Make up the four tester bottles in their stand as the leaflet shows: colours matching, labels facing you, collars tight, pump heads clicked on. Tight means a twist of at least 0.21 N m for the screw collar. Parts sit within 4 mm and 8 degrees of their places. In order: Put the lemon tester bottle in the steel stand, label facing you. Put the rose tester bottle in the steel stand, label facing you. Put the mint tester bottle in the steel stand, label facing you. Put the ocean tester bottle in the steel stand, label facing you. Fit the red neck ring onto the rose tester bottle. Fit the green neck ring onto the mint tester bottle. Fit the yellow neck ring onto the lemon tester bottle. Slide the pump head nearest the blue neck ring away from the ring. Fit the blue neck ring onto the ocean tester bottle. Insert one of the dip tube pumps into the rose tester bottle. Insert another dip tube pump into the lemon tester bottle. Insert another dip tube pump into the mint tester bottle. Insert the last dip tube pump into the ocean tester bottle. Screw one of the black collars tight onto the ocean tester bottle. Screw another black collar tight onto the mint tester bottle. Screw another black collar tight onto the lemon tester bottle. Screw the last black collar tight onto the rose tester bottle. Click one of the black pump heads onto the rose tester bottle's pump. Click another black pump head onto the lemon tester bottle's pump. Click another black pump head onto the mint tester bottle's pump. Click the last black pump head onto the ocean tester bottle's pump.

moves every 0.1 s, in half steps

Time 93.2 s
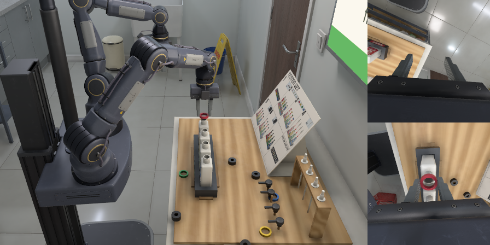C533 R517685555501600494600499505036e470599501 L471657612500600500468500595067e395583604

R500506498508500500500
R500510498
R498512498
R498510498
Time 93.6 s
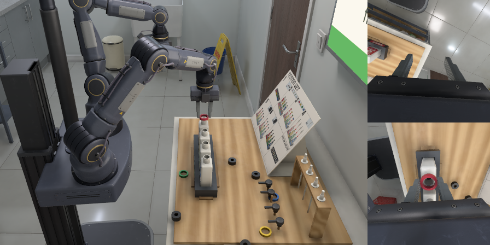C533 R517687555501600497600499505036e470599500 L471657612500600500468500595067e395583604

R498510498
R498514498
R500498498
R499496496
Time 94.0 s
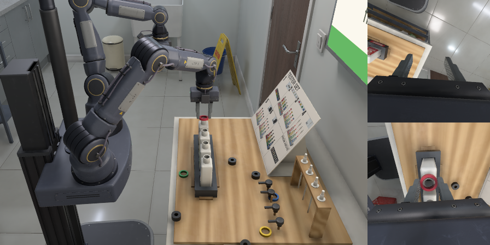C533 R517688555501600497600500505036e471599500 L471658612500600500468500595067e395583604

hold
hold
hold
hold
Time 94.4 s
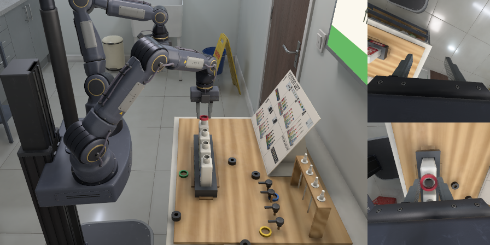C533 R517687555501600497600499505036e470599500 L471657612500600500468500595067e395583604

R498484498
R498474498
R498478498
hold
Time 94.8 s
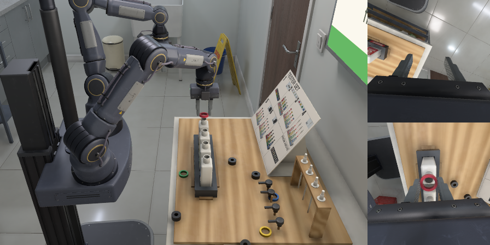C533 R517684555501600497600499505036e469598499 L471657612500600500468500595067e395583604

hold
hold
R499500496506500501500
R499502496515500501500
R499502496520500500500
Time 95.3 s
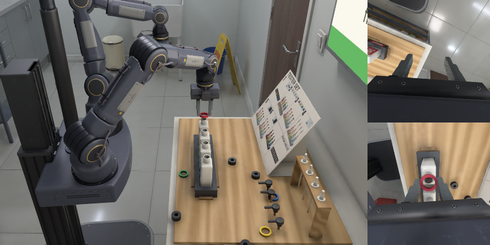C533 R517684555500600502600500505036e470597497 L471657612500600500468500595067e395583604

R500502498522500499500
R498504498516500501500
R498508498508500500500
R498510498
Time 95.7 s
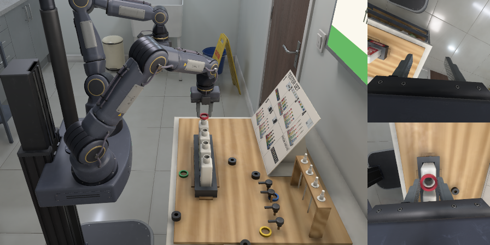C533 R517686554500599513600499504036e470596492 L471657612500600500468500595067e395583604

R498510498
R500510498
R500510498
R497512497
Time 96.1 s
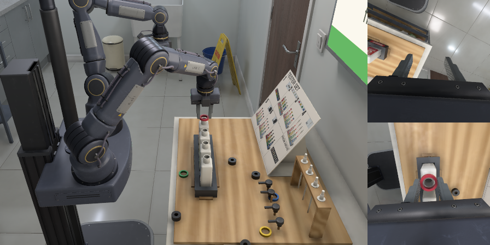C533 R517687555500599513600499505036e471596492 L471657612500600500468500595067e395583604

R497516497
R500498498
hold
hold
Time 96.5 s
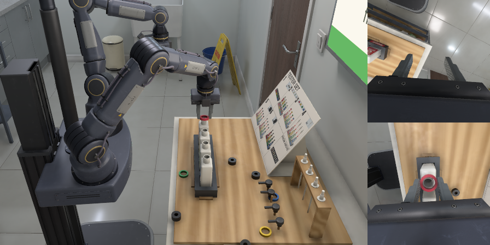C533 R517687555500599513600499505036e471597492 L471658612500600500468500595067e395583604

hold
hold
hold
hold
R497484497
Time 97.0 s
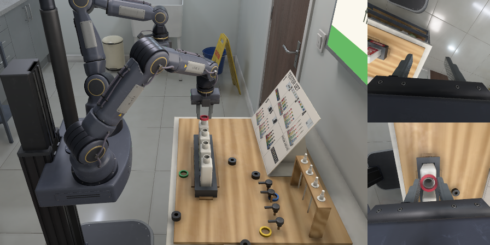C533 R517687555500599513600499505036e471596492 L471657612500600500468500595067e395583604

R497472497
R498478498
R498492498
hold
